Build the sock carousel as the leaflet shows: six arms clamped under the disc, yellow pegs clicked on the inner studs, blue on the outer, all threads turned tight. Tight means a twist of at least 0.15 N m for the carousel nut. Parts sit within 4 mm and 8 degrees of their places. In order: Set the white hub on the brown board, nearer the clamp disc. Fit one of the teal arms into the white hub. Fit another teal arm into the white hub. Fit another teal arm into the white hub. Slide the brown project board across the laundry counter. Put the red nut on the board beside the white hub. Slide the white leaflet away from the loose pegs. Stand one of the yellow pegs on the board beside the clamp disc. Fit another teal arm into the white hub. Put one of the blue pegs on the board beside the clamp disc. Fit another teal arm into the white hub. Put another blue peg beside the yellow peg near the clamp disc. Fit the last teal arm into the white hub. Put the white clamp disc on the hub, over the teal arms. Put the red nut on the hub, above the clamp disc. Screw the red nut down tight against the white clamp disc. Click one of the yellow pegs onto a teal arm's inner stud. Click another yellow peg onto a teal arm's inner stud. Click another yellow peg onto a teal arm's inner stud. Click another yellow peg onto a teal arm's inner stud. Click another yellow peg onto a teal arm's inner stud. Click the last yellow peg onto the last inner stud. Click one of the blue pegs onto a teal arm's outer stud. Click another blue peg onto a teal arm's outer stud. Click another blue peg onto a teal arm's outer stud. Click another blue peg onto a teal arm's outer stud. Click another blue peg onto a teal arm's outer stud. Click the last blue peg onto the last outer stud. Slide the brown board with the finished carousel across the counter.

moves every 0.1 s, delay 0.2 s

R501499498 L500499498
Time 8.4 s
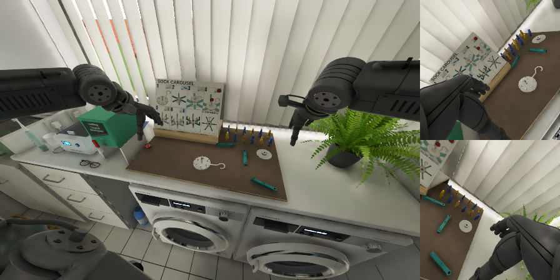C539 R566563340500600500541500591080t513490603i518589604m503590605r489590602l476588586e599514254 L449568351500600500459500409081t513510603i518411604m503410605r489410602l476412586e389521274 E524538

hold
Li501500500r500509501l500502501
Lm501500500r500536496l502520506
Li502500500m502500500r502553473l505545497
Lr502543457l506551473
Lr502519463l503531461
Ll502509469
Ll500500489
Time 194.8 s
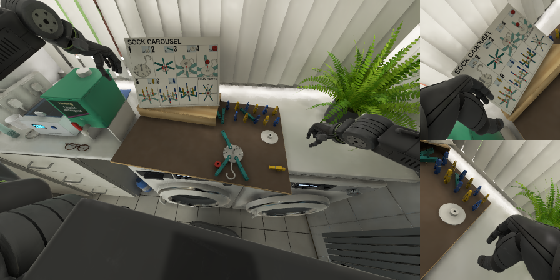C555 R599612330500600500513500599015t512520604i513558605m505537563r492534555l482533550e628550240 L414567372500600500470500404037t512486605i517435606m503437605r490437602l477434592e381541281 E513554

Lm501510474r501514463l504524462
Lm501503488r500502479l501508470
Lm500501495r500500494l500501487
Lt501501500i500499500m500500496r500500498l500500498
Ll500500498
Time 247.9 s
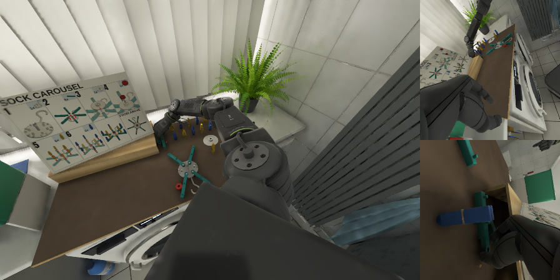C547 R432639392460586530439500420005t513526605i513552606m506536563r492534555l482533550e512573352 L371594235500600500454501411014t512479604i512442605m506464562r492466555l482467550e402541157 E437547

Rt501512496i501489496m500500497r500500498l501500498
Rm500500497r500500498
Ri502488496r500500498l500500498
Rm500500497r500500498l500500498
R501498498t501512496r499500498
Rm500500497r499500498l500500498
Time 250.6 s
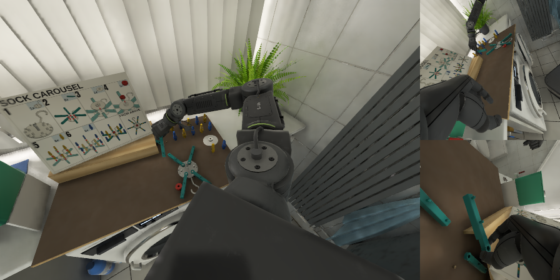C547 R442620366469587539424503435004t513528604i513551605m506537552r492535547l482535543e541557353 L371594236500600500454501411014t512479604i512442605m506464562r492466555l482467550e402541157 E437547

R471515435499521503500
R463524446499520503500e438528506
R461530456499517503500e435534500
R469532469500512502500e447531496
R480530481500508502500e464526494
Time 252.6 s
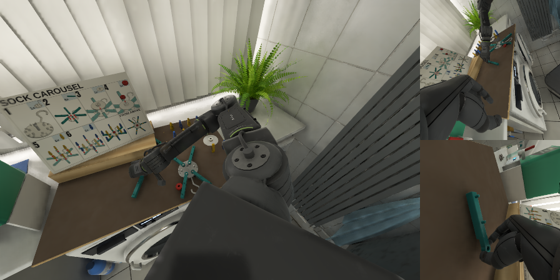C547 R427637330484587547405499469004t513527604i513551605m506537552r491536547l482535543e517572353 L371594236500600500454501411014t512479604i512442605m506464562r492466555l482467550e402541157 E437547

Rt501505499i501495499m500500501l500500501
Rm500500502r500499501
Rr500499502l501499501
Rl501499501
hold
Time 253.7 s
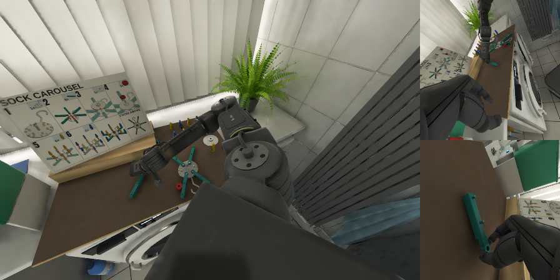C547 R427637330488591541402497479005t513527604i513551605m506537554r491535549l482534544e517573353 L371594236500600500454501411014t512479604i512442605m506464562r492466555l482467550e402541157 E437547

R501505500
hold
hold
hold
Rt500503499i500497499
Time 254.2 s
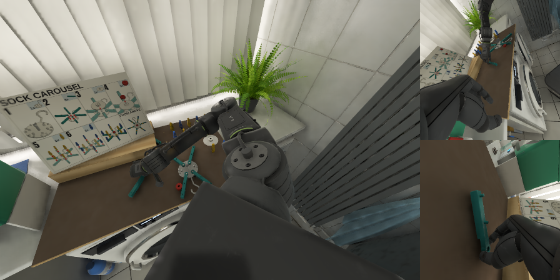C547 R427639330488591541402496479005t513527604i513551605m506537554r491535549l482534544e517574352 L371594236500600500454501411014t512479604i512442605m506464562r492466555l482467550e402541157 E437547

Rt501500500i500499500
Rt500499500i500501500
Rt500498500i500502500
Rt500497500i500502500
Rt501496500i500503500
Rt501494500i500504500m500499502r500500502l500500501
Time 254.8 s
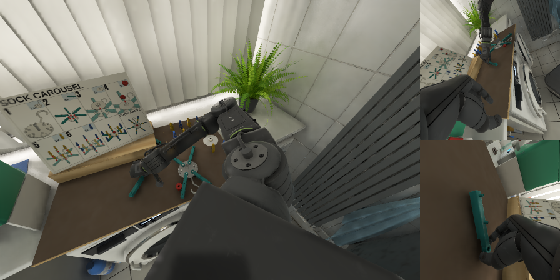C547 R427639330488591541402497479007t512526604i513553606m506537554r491535549l482534544e517574352 L371594236500600500454501411014t512479604i512442605m506464562r492466555l482467550e402541157 E437547

Rt501493501m500499503r500500503
Rt501493501m499500505r500500503l500499505
Rm499500505r500500503
R501491500m500500504
R501474500t501496500m500500502r500500502
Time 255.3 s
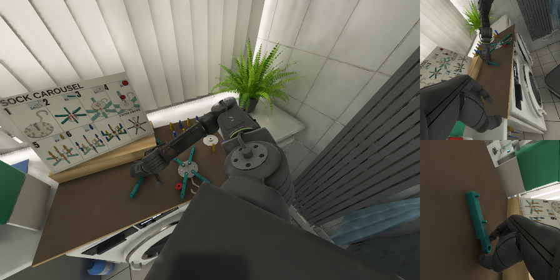C547 R427639330488591541402497479014t512521604i513558606m505537558r491535552l482533547e517574353 L371594236500600500454501411014t512479604i512442605m506464562r492466555l482467550e402541157 E437547

R501467500t500500499m500500502l501500501
R501475499t499503500
R501487499r500499501
hold
Rt500501500
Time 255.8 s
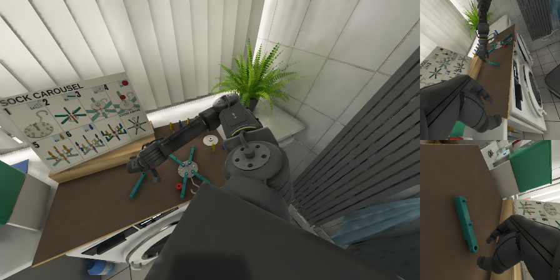C547 R427631330488591541402496479015t513519604i513558606m505536562r491535554l482533550e518571353 L371594236500600500454501411014t512479604i512442605m506464562r492466555l482467550e402541157 E437547

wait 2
Rt500497501i500505501m500500504
Rt500488502i501514502m499504518
Rt500477500i504524500m498523536
Rt500474498i504524498m499543537
Rt500481497i505516497m501542522
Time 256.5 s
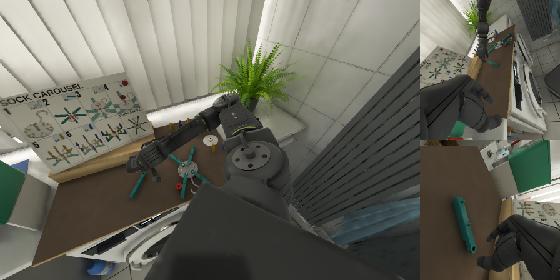C547 R427630330488591541402496479022t512516606i513564607m505536569r491534555l482533550e518570353 L371594236500600500454501411014t512479604i512442605m506464562r492466555l482467550e402541157 E437547

Ri504508498m502531506
Rm501516500
hold
R501499499499501500500t500502501i500497501m500497500
R499497494491505498500t500508501i500492501m500490499
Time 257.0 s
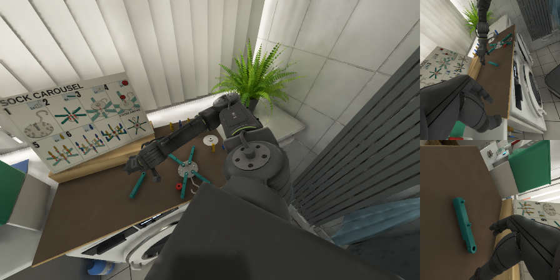C547 R427630330488591541402497479080t512490603i520589604m505587606r491534555l482533550e518570353 L371594236500600500454501411014t512479604i512442605m506464562r492466555l482467550e402541157 E437547

R497495489481511497500t500511501i500489501m500489500
R495493483471517496500t500511501i500488500m500489500
R494492480465521496500i500489500m500488500e492498500
R495494479463522497500t500504499i500489500m500488500e496499500
R495496480464521500500t500504499i500489500m500488500e500501500
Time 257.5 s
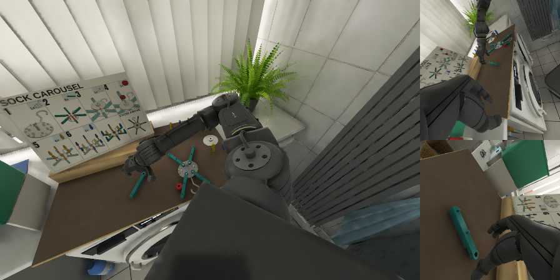C547 R426629327494596526401496489064t512500606i520577606m505577606r491534555l482533550e517570353 L371594236500600500454501411014t512479604i512442605m506464562r492466555l482467550e402541157 E437547

R497501483470518501500t500507499i500489500m500489500
R498505488477514502500t500509500i500495500m500495500
R499505493486509501500t500509500i500495500m500497500
R500503496493504501500t500510500
R501501498t501503499i500495499m500496499
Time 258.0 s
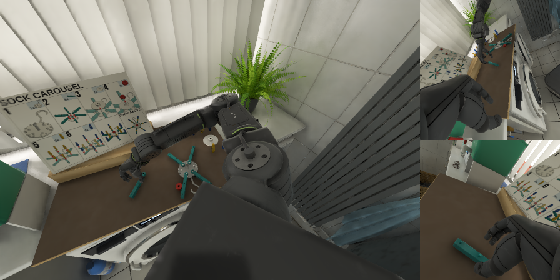C547 R424629318496598481402499518038t512510605i520561606m505560606r491534555l482533550e517570353 L371594236500600500454501411014t512479604i512442605m506464562r492466555l482467550e402541157 E437547

Rt500501500i500499500m500499500
Rt500502500
Rt500508499i500498499m500498499l500500499
R501503499500499500500t500501500i500501500m500501500l500499500
R501510497500497500500t500501500i500501500
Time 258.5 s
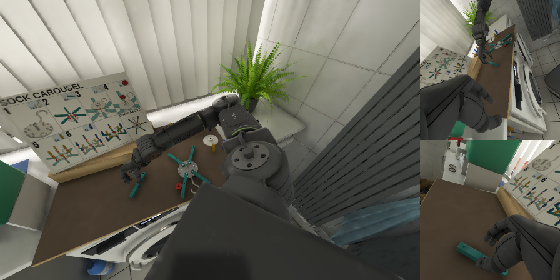C547 R424630317494597475402500521028t513517605i520558605m505558605r491534555l482533550e517571353 L371594236500600500454501411014t512479604i512442605m506464562r492466555l482467550e402541157 E437547

R502517496500496500500
R502522496
R501521497t500505500i500495500m500495500l500501500
R501516499
R501509499t500505500i500495500m500495500
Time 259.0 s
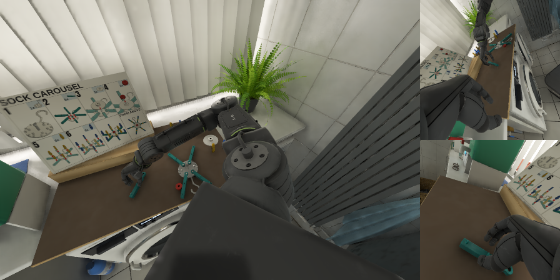C547 R424634316495597475402500518025t513520604i520558605m505558605r491534555l482532550e516573353 L371594236500600500454501411014t512479604i512442605m506464562r492466555l482467550e402541157 E437547

Rt500504500i500495500m500495500
Rt500504500i500495500m500495500
R501500500t500504500i500495500m500495500
Rt500502499i500499499m500499499
Rt501510497i499496498m500496498r500500499l501500499
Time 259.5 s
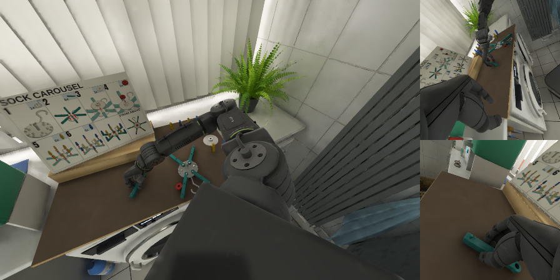C547 R424638315495597475402500518012t513526605i520550606m505551606r491534555l482533550e516575352 L371594236500600500454501411014t512479604i512442605m506464562r492466555l482467550e402541157 E437547

Rt502518493i498492497m500492496r500500497l501500498
Rt502522491i498489496m499489495
R501498500l501500498
R501492500i498488496r500500498l501500498
R503485501500502500500r500500498
R510480503500509500500r500500498l500500498
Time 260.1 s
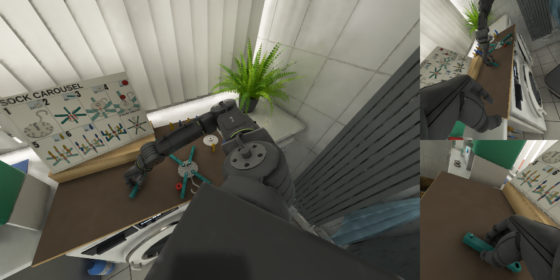C547 R424638316495597475402500518009t513529604i520550605m505550605r491534553l482533548e516575352 L371594236500600500454501411014t512479604i512442605m506464562r492466555l482467550e402541157 E437547

R520479507500518500500
R535484512500530500500r500500498l500500498
R546488518500540500500
R554492521500548501500
R557495523500552501500r500501498l500501499
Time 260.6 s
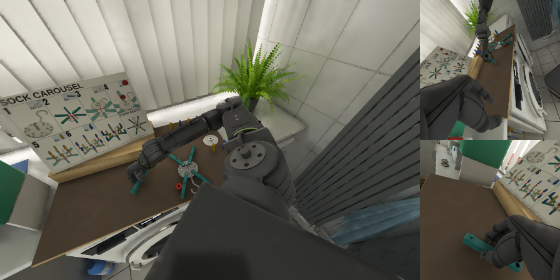C547 R430632318492597476406500534008t513529604i520550606m504550605r492534550l482533545e522573353 L371594236500600500454501411014t512479604i512442605m506464562r492466555l482467550e402541157 E437547

R552499521500549501500
R544504518501541500500e514498498
R531511512501529500500e506501499
R520515507501518500500
R511513503
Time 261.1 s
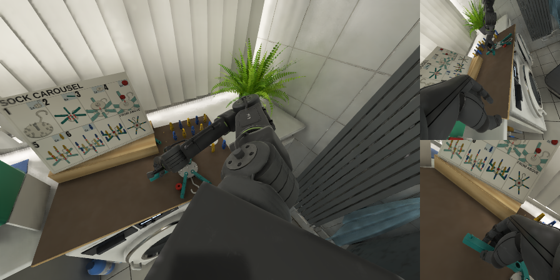C547 R450631327478596486447500585008t513529604i520550606m504550605r492535548l482534544e535571352 L371594236500600500454501411014t512479604i512442605m506464562r492466555l482467550e402541157 E437547

R505507501500504499500
hold
hold
hold
hold
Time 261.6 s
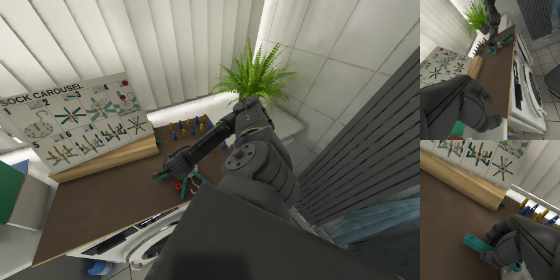C547 R455635329476597490461500592008t513529604i520550606m504550605r492535548l482534544e536572352 L371594236500600500454501411014t512479604i512442605m506464562r492466555l482467550e402541157 E437547

R501500499501501501500
R501502499501502501500
R501504499
R501506499
R501506499
R501507499
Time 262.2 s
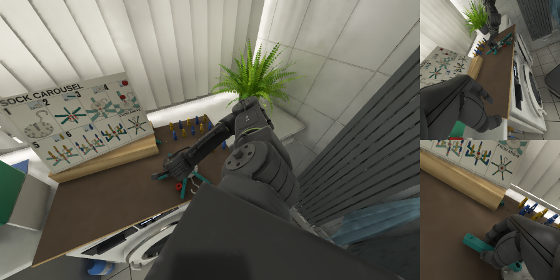C547 R455636329475596491462499593008t513529604i520550606m504550605r492535548l482534544e535573352 L371594236500600500454501411014t512479604i512442605m506464562r492466555l482467550e402541157 E437547

R501507500
R501507500t502520492i497488495r500501499l500501499
hold
hold
hold
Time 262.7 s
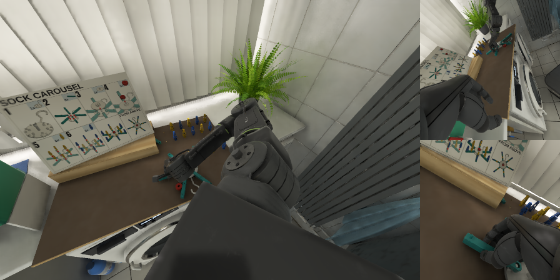C547 R455639329475596491463499593008t512529604i519550605m504550605r492535547l482535543e535574351 L371594236500600500454501411014t512479604i512442605m506464562r492466555l482467550e402541157 E437547

Rt502516494i499490496m500492496r500501500
Rt501506498i500496499m500497499r500501500
Rt500499500i500501500m500501500r500499500
Ri500502500r500499500
Rt500499500i499502500m500502500
R501501499t500498500i500502500m500503500
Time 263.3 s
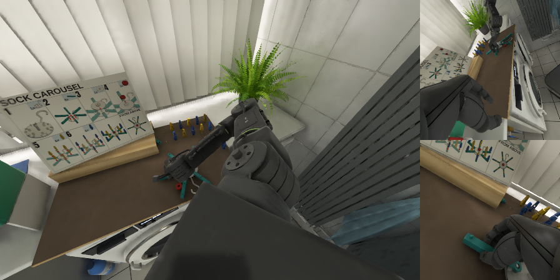C547 R455639329475596491463499593010t512527604i519550605m504550605r492536547l482535543e535574351 L371594236500600500454501411014t512479604i512442605m506464562r492466555l482467550e402541157 E437547

Rt500496500i500505500m500506501r500500501l500500501
Rt501494500i501506500m500509501r500498502l500499503
Rt501496500m501510501r500499505l501497503
Rm501510502r500499503l500499503
R501499500m501508502r499501504l500500502
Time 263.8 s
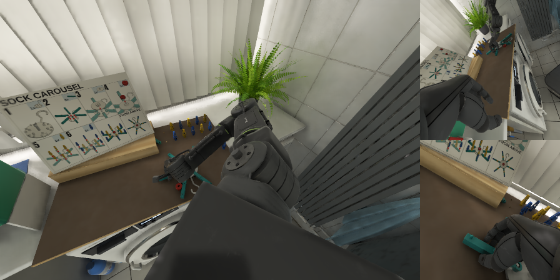C547 R455639329475597491463499593021t512521604i519557605m504555604r492534548l481534544e535575351 L371594236500600500454501411014t512479604i512442605m506464562r492466555l482467550e402541157 E437547

R500492500m501506502r500501503l500500501
R499483501501499500500l500500501
R494474506501494498500m500499500r500500502l500500501
R487468513502487496500m500496499
R476466522504477493500m500496499l501500501
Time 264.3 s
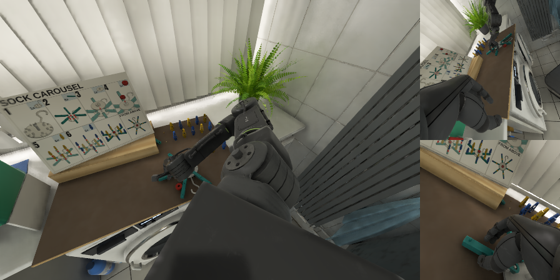C547 R454636329476597491462499592028t513520604i520558605m506563606r492535554l482533547e535574351 L371594236500600500454501411014t512479604i512442605m506464562r492466555l482467550e402541157 E437547

R466466529505468491500m500497500r500499501l501500501
R459467536507462490500l500500501
R456467539509459491500l500500501
R457469538510460493500l500500501
R462472534510464495500
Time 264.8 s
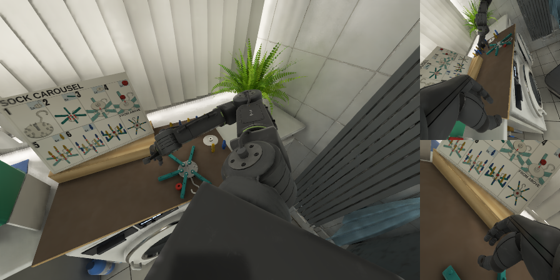C547 R443624339491599491430500572025t513520604i520558605m506558606r492533555l482533549e534567353 L371594236500600500454501411014t512479604i512442605m506464562r492466555l482467550e402541157 E437547

R473480523507474497500
hold
R495495504502494500500
hold
hold
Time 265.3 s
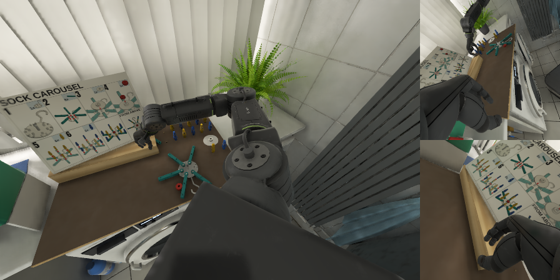C547 R431615350500600499408500539025t513520604i520558605m506558606r492533556l482533550e528565354 L371594236500600500454501411014t512479604i512442605m506464562r492466555l482467550e402541157 E437547

hold
B500500497
B499500485
B498501469
B497501454
B496502443
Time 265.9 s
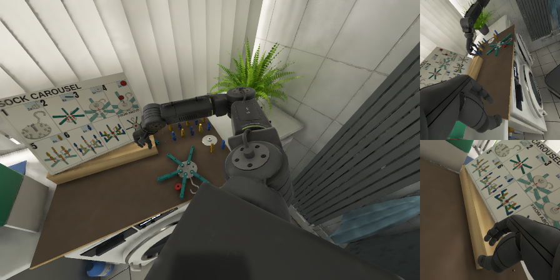C547 R431615351500600500408500538025t513520604i520558605m506558606r492533556l482533550e528565355 L371594236500600501454501411014t512479604i512442605m506464562r492466555l482467550e402541157 E437547

B495502436
R501499500 B495502434
B496501438
B497501447
B497501460
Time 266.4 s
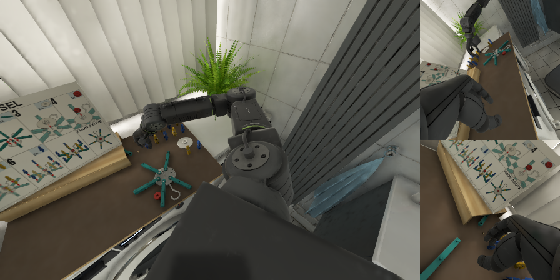C547 R431615351500600500408500538025t513520604i520558605m506558606r492533556l482533550e528565354 L371594235500600500454501411014t512479604i512442605m506464562r492466555l482467550e402541157 E437547

B498501476
hold
hold
hold
hold
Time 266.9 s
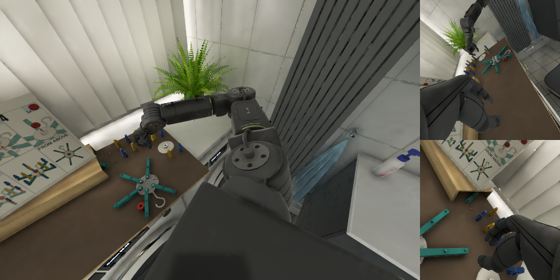C547 R431615351499600500408499538025t513520604i520558605m506558606r492533556l482533550e527565354 L371594236500600500454500411014t512479604i512442605m506464562r492466555l482467550e402541157 E437547

hold
hold
hold
hold
R484501502500505500500
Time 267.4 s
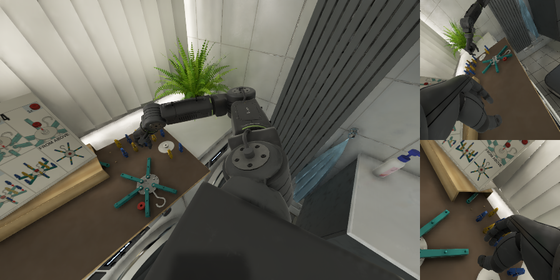C547 R431615351500600500408500538025t513520604i520558605m506558606r492533556l482533550e527565354 L371594236500600500454501411014t512479604i512442605m506464562r492466555l482467550e402541157 E437547

R467502505500510500500
R449504507500515500500
R438505509501518500500
R435506509501519501500
R438508508501519501500
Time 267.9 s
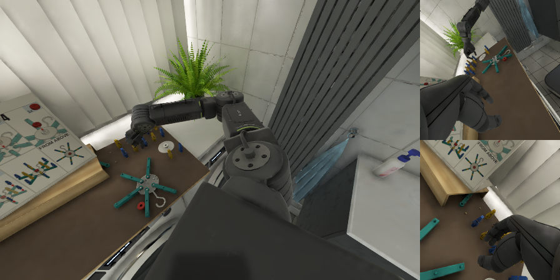C547 R420616353500600499413500548025t513520604i520558605m506558606r492533555l482533550e518568354 L371594236500600500454500411014t512479604i512442605m506464562r492466555l482467550e402541157 E437547

R449510506501516501500e442509480
R462511504502512501500
R477508502502507501500
hold
hold
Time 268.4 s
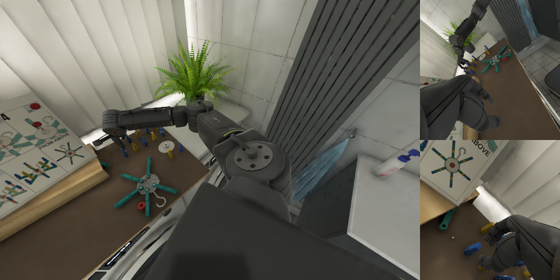C547 R399620356500600500425501567025t513520604i520558605m506558606r492533555l482533550e494573347 L371594235500600500454501411014t512479604i512442605m506464562r492466555l482467550e402541157 E437547

R500500500
hold
hold
R501510500
R501519500500501500500
R501526500
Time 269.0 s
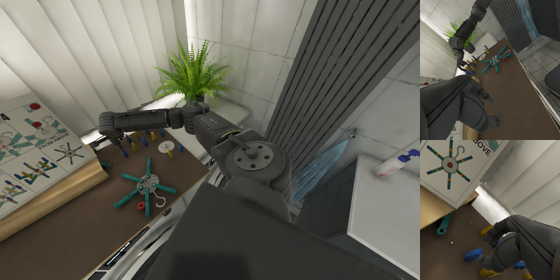C547 R396621356500600501427499568025t513520604i520558605m506558606r492533555l482533550e490573346 L371594235500600500454501411014t512479604i512442605m506464562r492466555l482467550e402541157 E437547

R501526500
R501526500
R501524499t500502500i500497500m500496500
R502519499t500504500i500495500m500494500
R501511499t500504500i500495500m500494500
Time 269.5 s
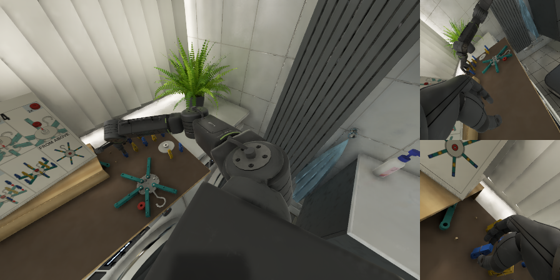C547 R396630356500600501427499569025t513520604i520558605m506558606r492533555l482533550e490577344 L371594235500600500454501411014t512479604i512442605m506464562r492466555l482467550e402541157 E437547

R501505500t500504500i500494500m500494500
R501502500t500504500i500494500m500494500
Rt500504500i500494499m500494499
Rt500504500i500494499m500494499
Rt500501500i500499500m500499500
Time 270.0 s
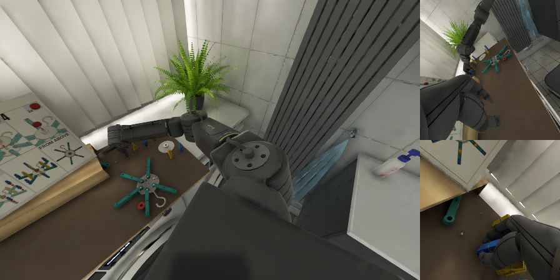C547 R396635356500600501427499569011t513526604i520550606m506549606r492533555l482533550e489580343 L371594235500600500454501411014t512479604i512442605m506464562r492466555l482467550e402541157 E437547

Rt500506498i499498499m499497498r500500499
Rt501511496i499495498m499495497r500500498l500500498
Rt501513495i499494497m499494496r500500497l501500498
Rm500494497
Rt501512496i499493498m500493497r500500498l501500498
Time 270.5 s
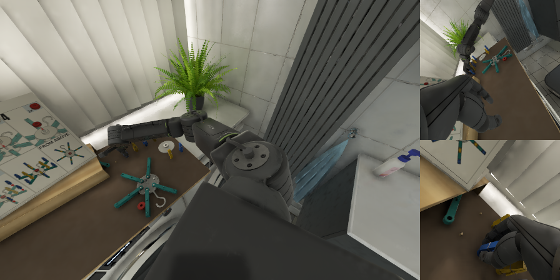C547 R396636356500600501427499569007t513527604i520548605m505547605r492533555l482533549e489580343 L371594235500600500454501411014t512479604i512442605m506464562r492466555l482467550e402541157 E437547

R502495499r500500498
R502487499r500500498l500500498
R502478499499499500500
R504470499r500500498l500500498
R510464498500495500500e510482511
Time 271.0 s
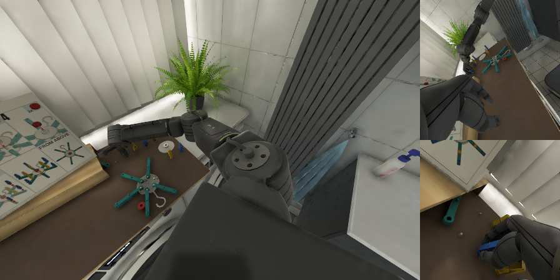C547 R396634356500600501427499569006t513528604i520547605m506547605r492533551l482533546e490579343 L371594235500600500454501411014t512479604i512442605m506464562r492466555l482467550e402541157 E437547

R519459498500489500500
R534460497500480500500t501513496m499494497r500501498l500501499
R549465495500471500500
R563474493499463500500
R573485492499457499500
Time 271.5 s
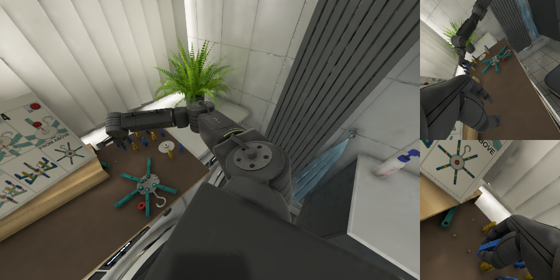C547 R402621356499600501420499560006t513528604i520547605m506546605r492533549l482534544e497573349 L371594235500600501454501411014t512479604i512442605m506464562r492466555l482467550e402541157 E437547

R579493491499453499500
R580496491499452500500r500501499l500501499
R580498490499452500500
R580500490499452500500
R576506491499454500500
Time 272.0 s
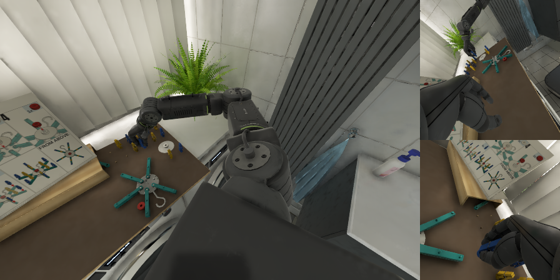C547 R429614353500600501400500506006t513528604i520547605m506546605r492534548l482535543e527564354 L371594235500600500454501411014t512479604i512442605m506464562r492466555l482467550e402541157 E437547

R570516492498457500500r499501500
R560528493498463500500
R548539494499470500500
R534543496499479500500
R521540497499487500500
